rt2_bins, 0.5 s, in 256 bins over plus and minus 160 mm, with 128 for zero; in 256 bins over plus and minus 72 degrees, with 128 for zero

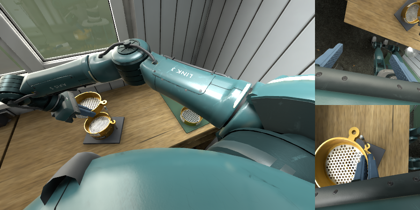R 466 50 1013, 5 -49 -87, -100 -10 0, 4. L 355 349 1277, 0 0 -100, 0 -100 0, 110. Base. Head -31 51. Camera 95 -39 1397, 55 -32 -77, -51 -86 0

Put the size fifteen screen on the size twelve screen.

0 120 131 125 128 128 129 254 128 128 128 128 128 128 0 128 128 128 128 128
